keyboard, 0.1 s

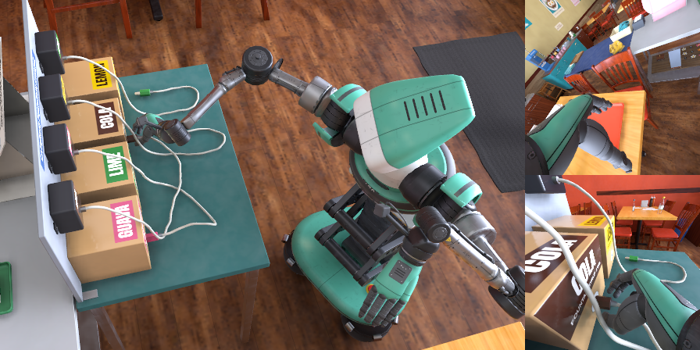R -310 1398 1067, -61 79 -7, -14 -2 99, 35, tips 15 22 124, 25 72 125, 6 72 125, -10 41 62, -21 40 57. L 330 1136 451, 0 100 0, 59 0 81, 96, tips 15 12 123, 21 -106 124, 4 -106 125, -13 -107 122, -28 -104 102. Base. Camera 1457, 5 83 56, 100 -6 0

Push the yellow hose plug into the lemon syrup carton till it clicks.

R> d2 r2 z5 thumb 0 2 1 index 0 -1 0 ring 0 0 2 little 0 0 1
